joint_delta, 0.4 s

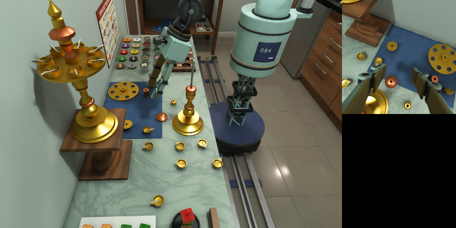R joints 49 45 124 -135 15 -20, 472 -614 172, 10 -41 -91, -97 -26 1, 74. Torso joints 274. Camera 1197 -564 726, -71 2 -70, 3 100 1

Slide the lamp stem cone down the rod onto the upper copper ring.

R511570396503485462500
